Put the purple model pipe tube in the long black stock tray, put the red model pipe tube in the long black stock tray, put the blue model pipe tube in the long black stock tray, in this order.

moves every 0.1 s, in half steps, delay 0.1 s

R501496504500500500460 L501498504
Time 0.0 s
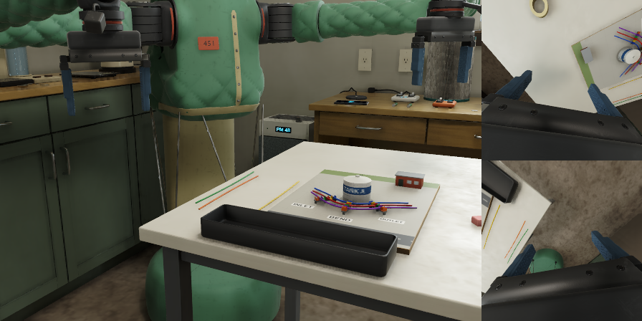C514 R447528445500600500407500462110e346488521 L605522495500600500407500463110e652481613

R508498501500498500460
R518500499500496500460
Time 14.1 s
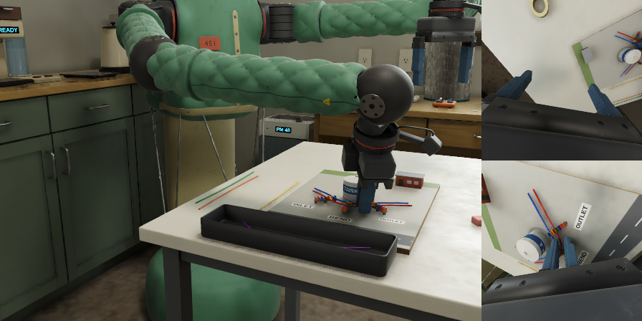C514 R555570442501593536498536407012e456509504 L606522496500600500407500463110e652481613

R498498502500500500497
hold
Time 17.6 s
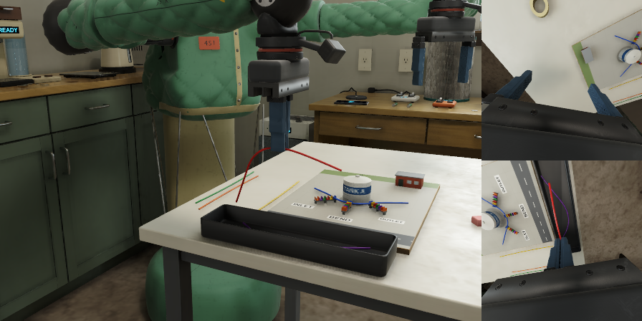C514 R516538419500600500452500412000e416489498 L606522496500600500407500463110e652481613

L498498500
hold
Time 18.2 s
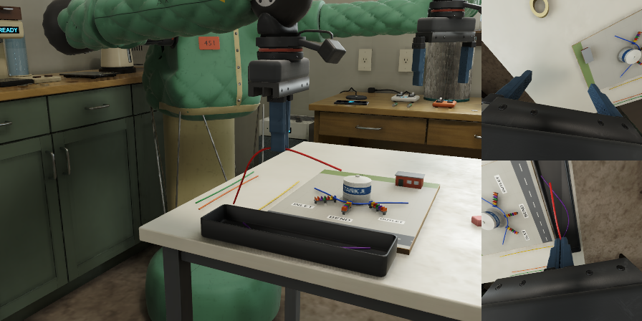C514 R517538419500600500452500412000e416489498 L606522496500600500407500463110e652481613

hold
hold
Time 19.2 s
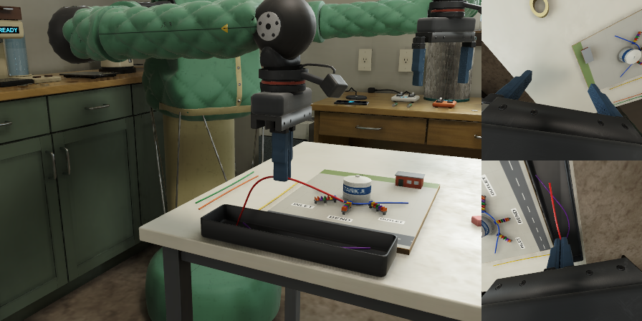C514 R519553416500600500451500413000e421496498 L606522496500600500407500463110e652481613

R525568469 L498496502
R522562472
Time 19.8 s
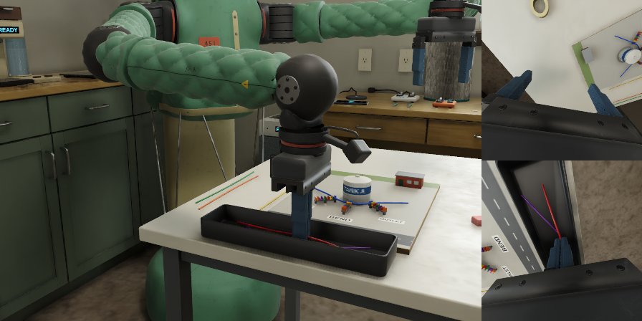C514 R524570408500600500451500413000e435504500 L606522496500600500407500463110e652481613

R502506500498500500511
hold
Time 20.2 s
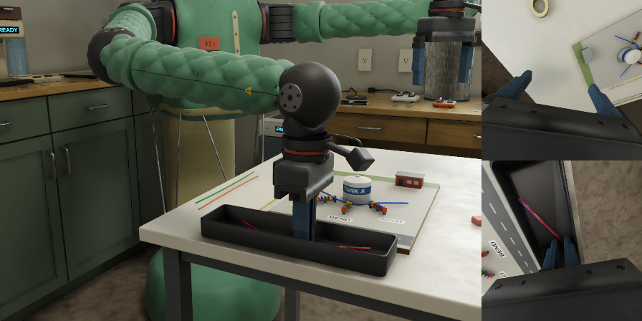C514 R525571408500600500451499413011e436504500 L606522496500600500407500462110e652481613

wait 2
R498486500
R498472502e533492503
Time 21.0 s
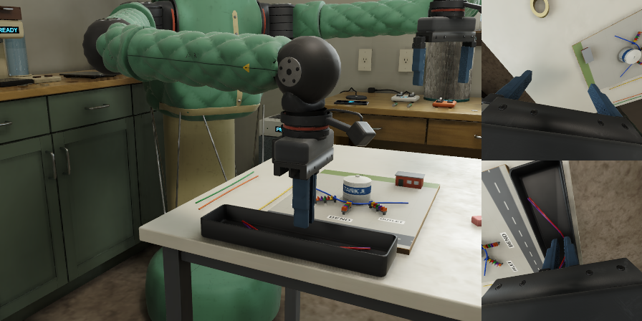C514 R525559408501600501454501411011e435498499 L606522496500600500407500463110e652481613

R508402513508484497500
R515400520508482497500e545458503
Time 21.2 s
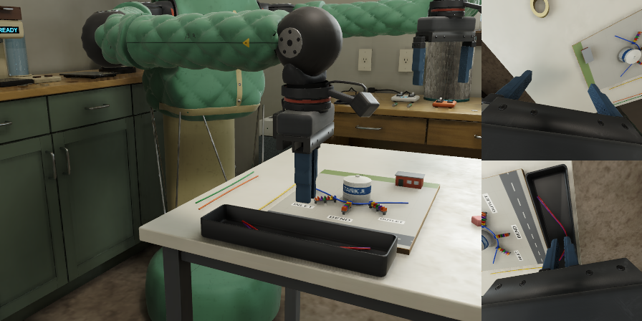C514 R527546410502600504461505408011e435494499 L606522496500600500407500463110e652481613

R526404534508482497500
R539416550510480496500
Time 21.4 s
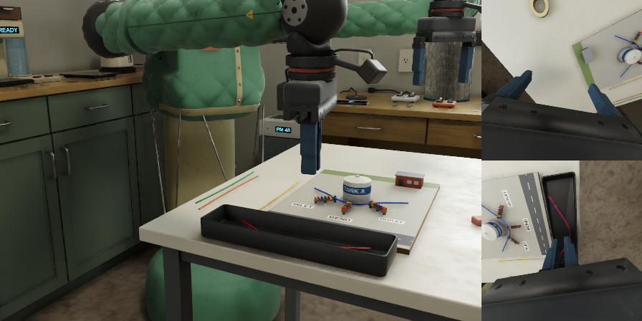C514 R530537414503600507467508406011e436488499 L606522496500600500407500463110e652481613

R554448566512478496500
R563484573510480496500
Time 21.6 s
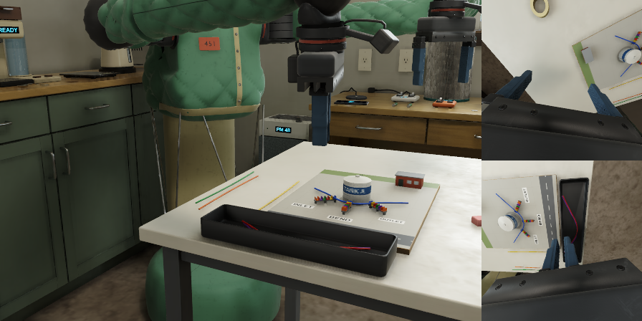C514 R534533419503599510473511404011e438487499 L606522496500600500407500463110e652481613

R563520577510480498500
R555544574510480498500e552534506
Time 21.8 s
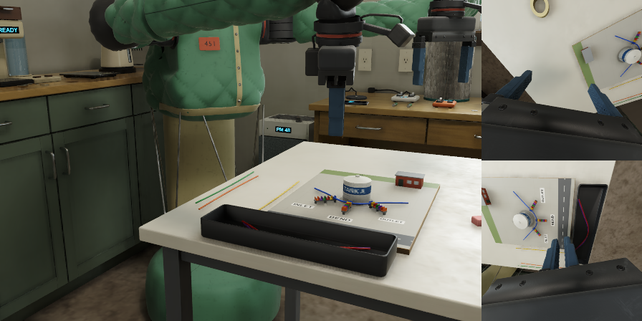C514 R543536428503599515482515403011e440489499 L606522496500600500407500463110e652481613

R546564567512480498500e544542511
R536572559510482498500e542550511
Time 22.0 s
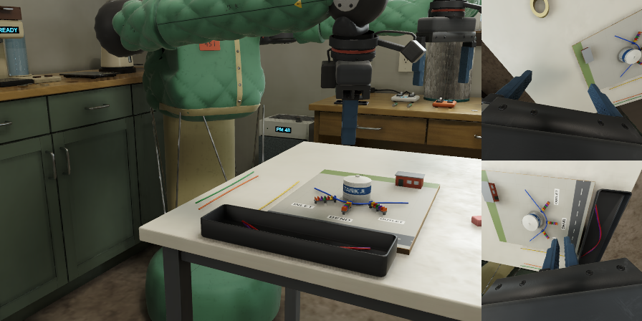C514 R548543435502598519489519402011e442492500 L606522496500600500407500463110e652481613

R526574548508486499500e538552512
R519570539506488499500e533548513 L496498503
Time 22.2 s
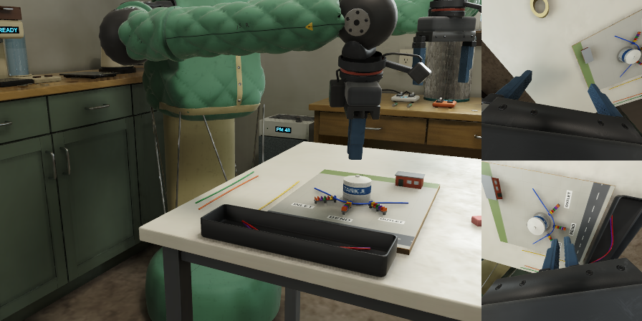C514 R550549439502598521493521402011e444497500 L606522496500600500407500463110e652481613

R511554529504492499500 L496496501
R506540521502496500500
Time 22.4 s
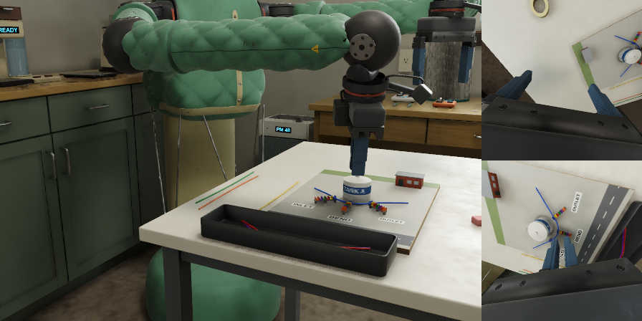C514 R551556442501597522496522403011e445501501 L606522496500600500407500463110e652481613

R500524514
R499514508
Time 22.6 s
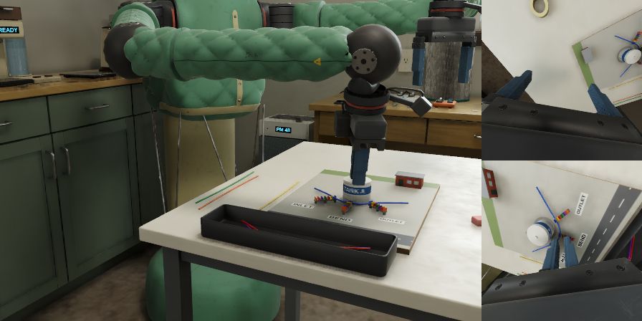C514 R552559443501597523497523403011e444503501 L606522496500600500407500463110e652481613

R499504504
hold
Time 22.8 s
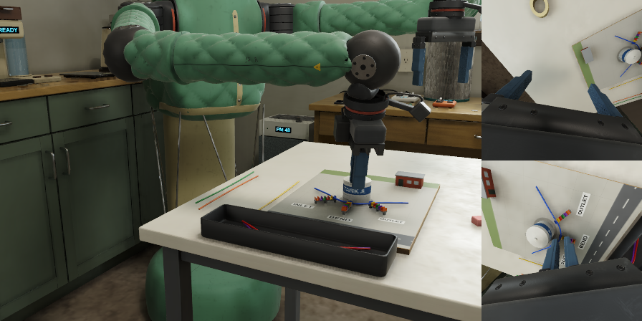C514 R552560444501597523497523403011e444503501 L606522496500600500407500463110e652481613

hold
hold
R503506504500498500500
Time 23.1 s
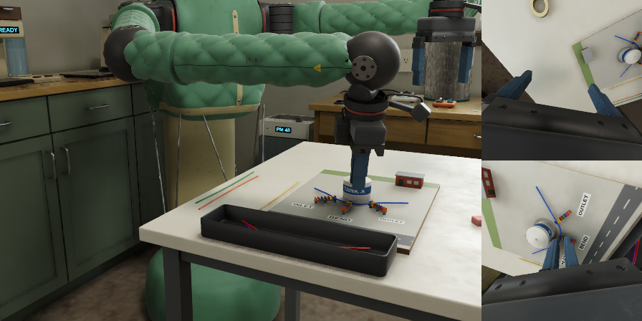C514 R552560444501597523497523403011e444503501 L606522496500600500407500463110e652481613

R509516507
R514528510
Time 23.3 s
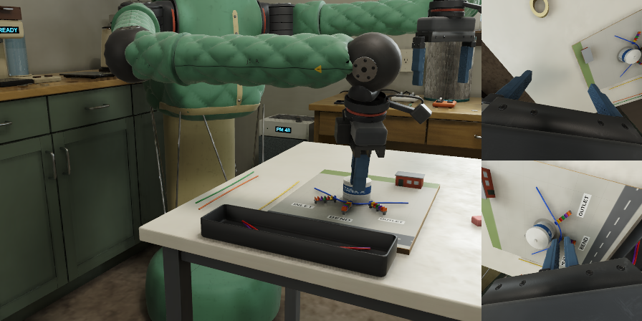C514 R553562444501597523497523403011e446504501 L605522496500600500407500463110e652481613

R512534510
R506534509
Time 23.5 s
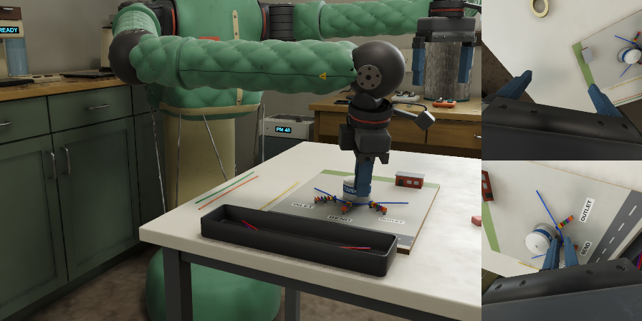C514 R555566445501597523498523403011e447506502 L606522496500600500407500463110e652481613

R499524506
R497514507
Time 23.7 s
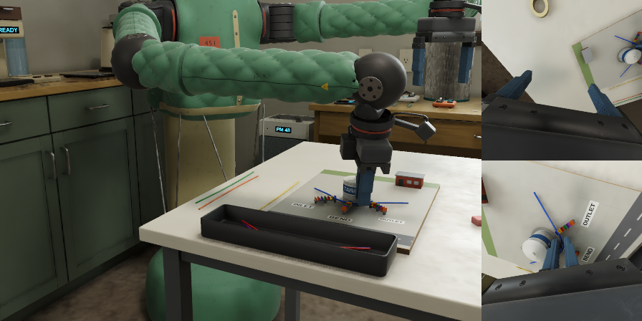C514 R555570446500597523497523403011e447508502 L605522496500600500407500463110e652481613

R497508505
R499504504
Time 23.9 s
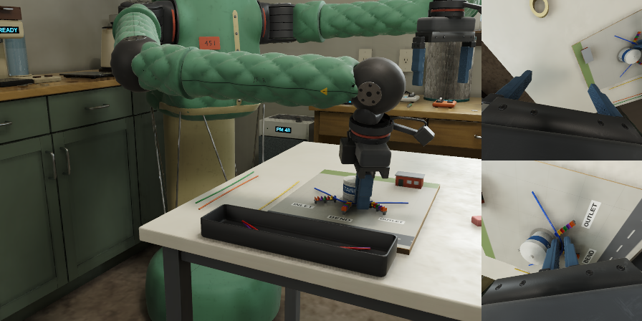C514 R555570446501597523497523403011e447509502 L605522496500600500407500463110e652481613

hold
R498498502500500500497
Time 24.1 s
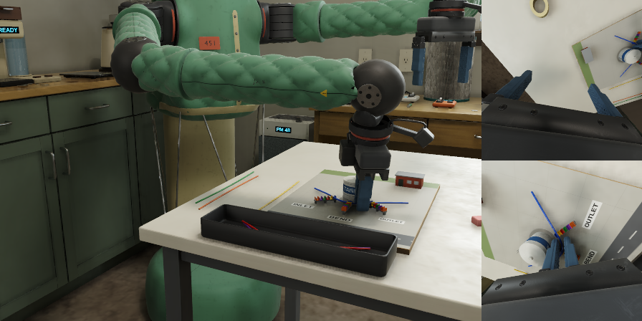C514 R555571446501597523497523403011e447509502 L606522496500600500407500463110e652481613

hold
hold
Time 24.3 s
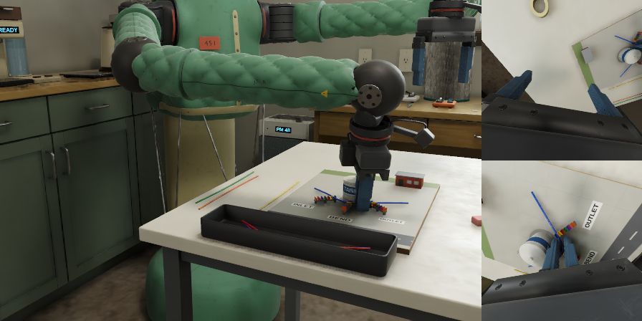C514 R555571446500597523497523403006e447509502 L606522496500600500407500463110e652481613

hold
R498496502500500498497
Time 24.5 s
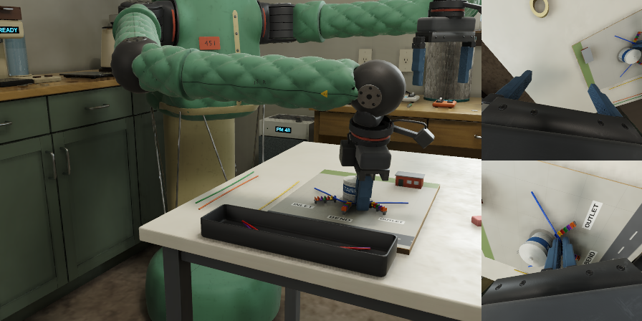C514 R555571446500597523497523403006e447509502 L606522496500600500407500463110e652481613

hold
hold
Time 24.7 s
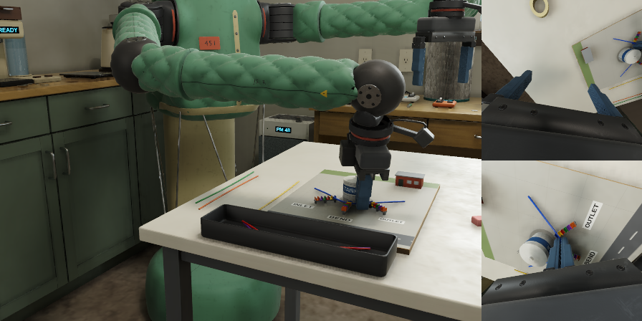C514 R555571446501597523498523403002e447509502 L605522496500600500407500463110e652481613

hold
R498492500
R496486501e527494502
R496472501
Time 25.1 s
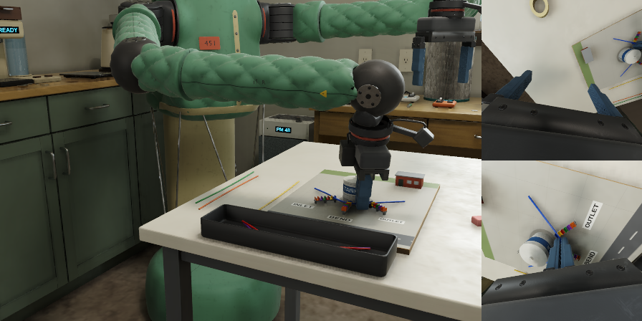C514 R555570446501597523498523403002e447508502 L606522496500600500407500463110e652481613

R496456501498502500500
R496432501496506501500
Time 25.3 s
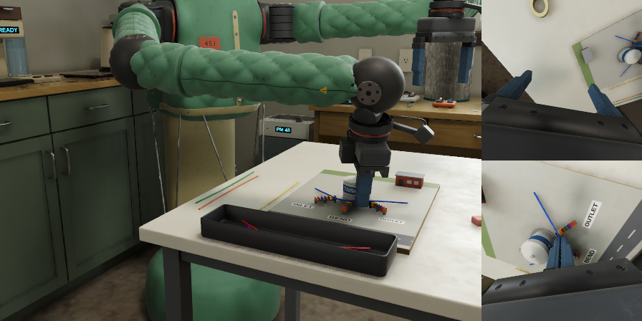C514 R555566446501597522497522403002e446506502 L606522496500600500407500463110e652481613

R493414497494512501500
R482400489494518501500e495456497
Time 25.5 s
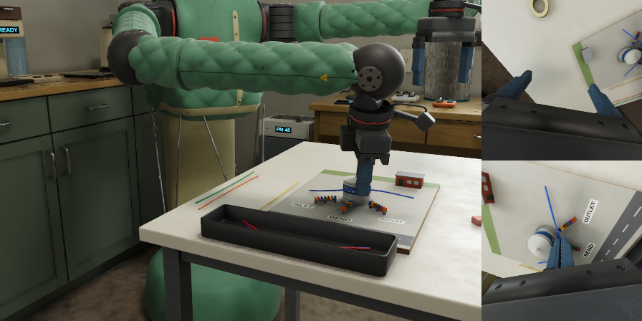C514 R555558446502598520493520402002e444502501 L606522496500600500407500463110e652481613

R470402481492520501500e493450493
R451414464490522502500
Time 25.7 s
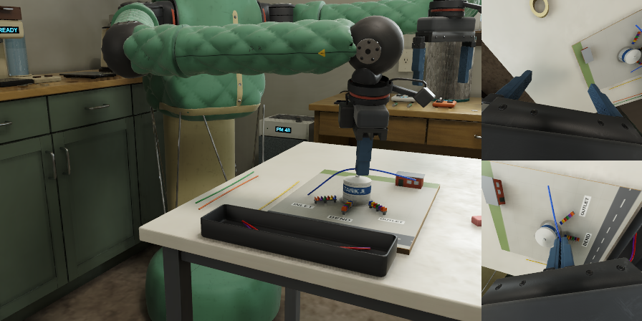C514 R552547444502599517486517403002e441496500 L605522496500600500407500463110e652481613

R435434450488524502500
R421456438488526502500
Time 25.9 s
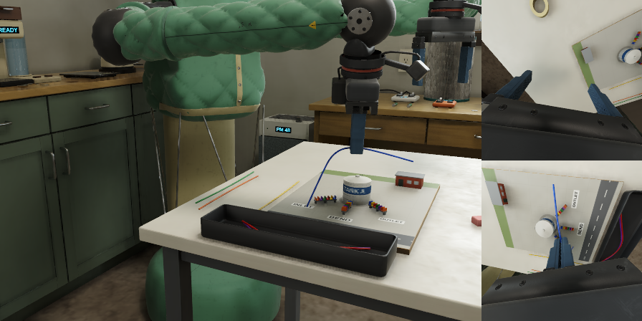C514 R546540438503599512477513404002e435492499 L606522496500600500407500463110e652481613

R416474435488526504500
R412486432490524504500e473488498
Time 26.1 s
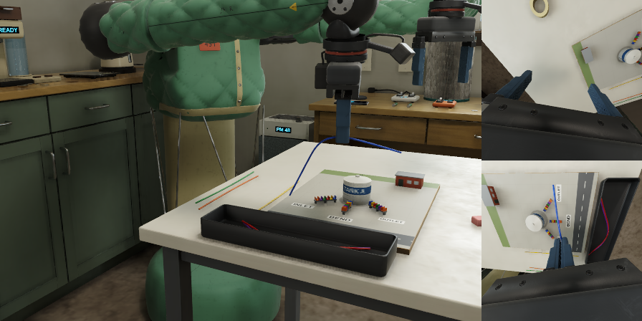C514 R539538433503600509470510405002e430491498 L605522496500600500407500463110e652481613

R412490432490522504500
R419492439490520504500 L498496502
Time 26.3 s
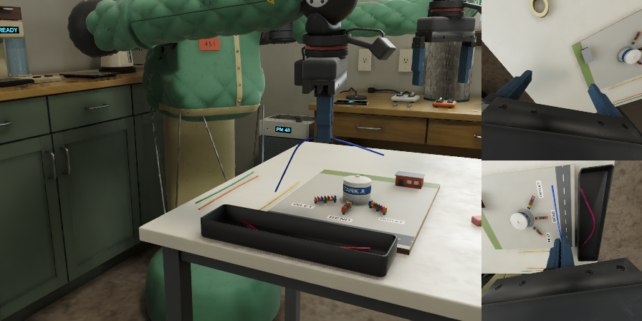C514 R530537425502600505462506408002e425489498 L606522496500600500407500462110e652481613

R428498445492516503500
R442498455494510503500
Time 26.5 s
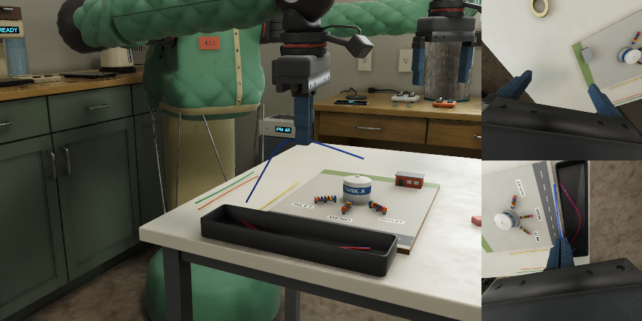C514 R522537419501600502455502411002e421489498 L606522496500600500407500462110e652481613

R454498465496506503500
R468496479
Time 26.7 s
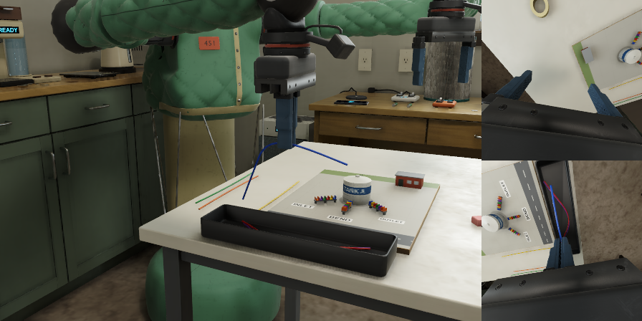C514 R516537414500600501453501412002e420489498 L606522496500600500407500463110e652481613

R480496487
hold
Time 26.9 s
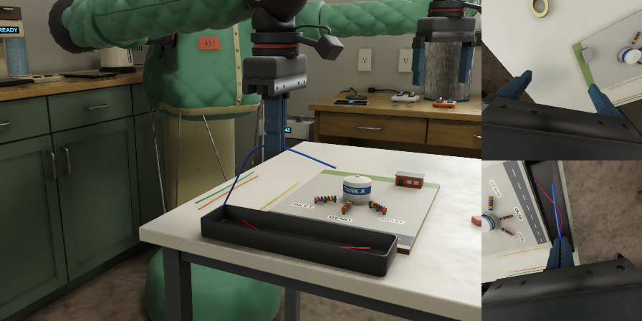C514 R513537412500600500452500412002e419488498 L605522496500600500407500463110e652481613

R496498501
hold
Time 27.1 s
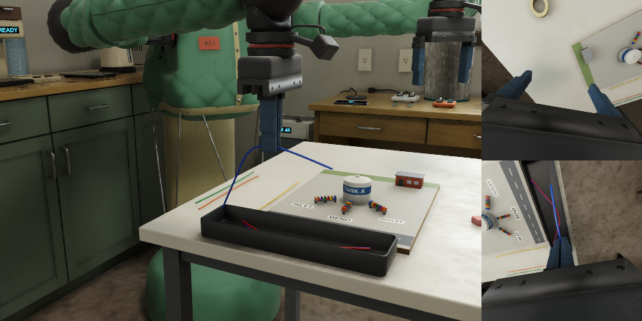C514 R513537412500600500452500412002e419489498 L605522496500600500407500463110e652481613

hold
hold
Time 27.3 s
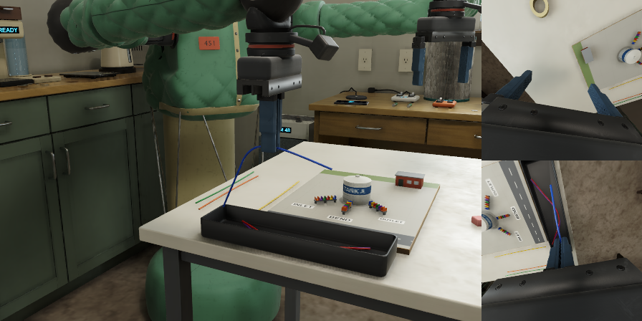C514 R513537412500600500452500412002e419489498 L606522496500600500407500463110e652481613

hold
hold
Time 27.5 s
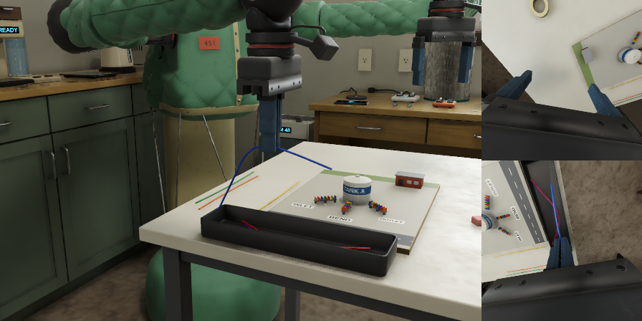C514 R513537412500600500452500412002e419489498 L606522496500600500407500463110e652481613

R500496502
hold
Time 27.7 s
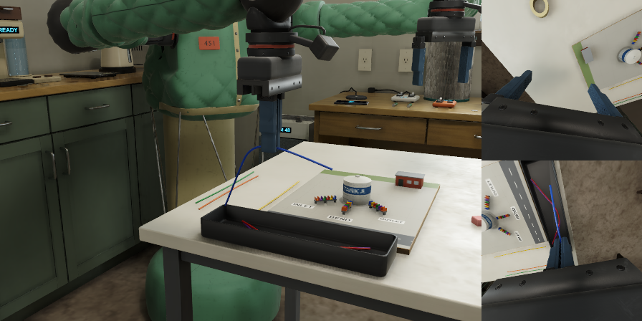C514 R513537412500600500452500412002e419489498 L606522496500600500407500463110e652481613

hold
hold
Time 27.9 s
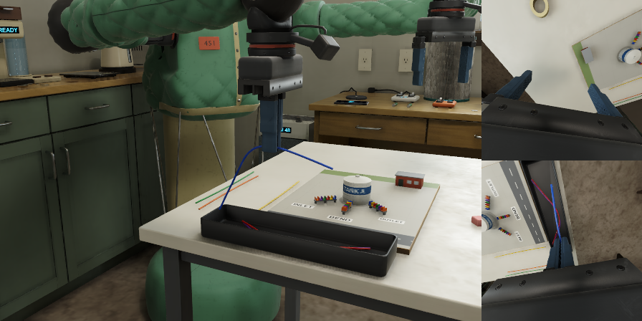C514 R513537412500600500452500412002e419488498 L606522496500600500407500463110e652481613

hold
hold
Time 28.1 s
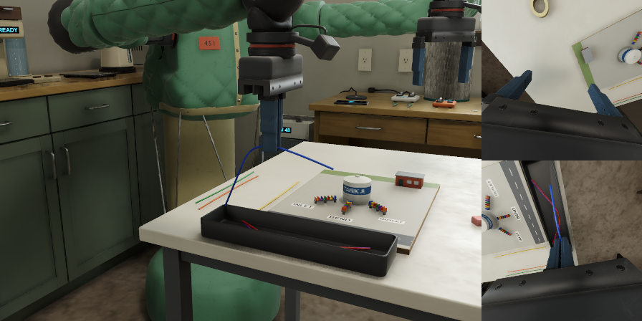C514 R513537412500600500452500412002e419488498 L606522496500600500407500463110e652481613

R496508503
R496520503
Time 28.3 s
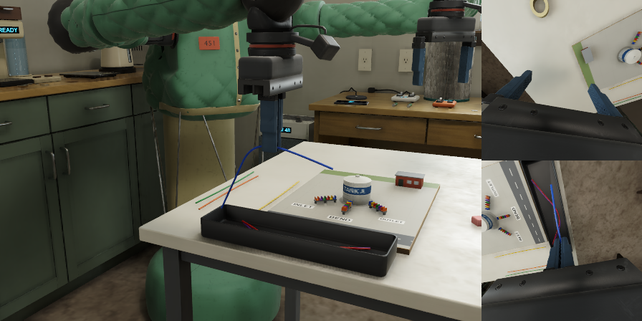C514 R513537412500600500452500412002e419489498 L606522496500600500407500463110e652481613

R496534501494502501500e520520499
R500542500488502504500e520518499
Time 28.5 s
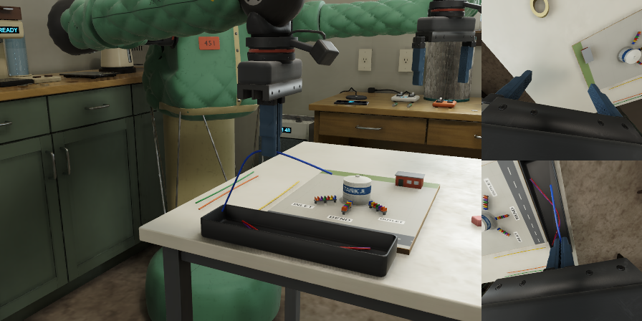C514 R513540412500600500452500412002e418490498 L606522496500600500407500463110e652481613

R506548499480500512500e521518503
R514552500472500515500e527522502
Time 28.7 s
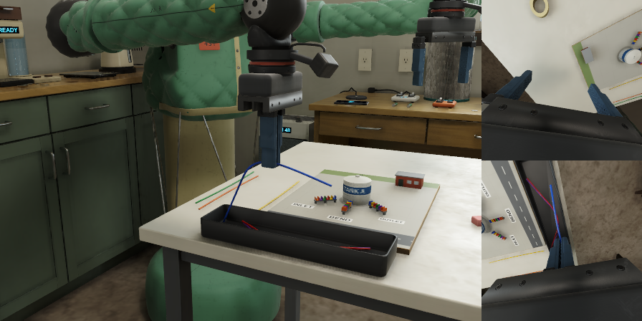C514 R513545411497600495451494413002e418491498 L606522496500600500407500463110e652481613

R520552501468500517500e536518500
R524554500468500517500
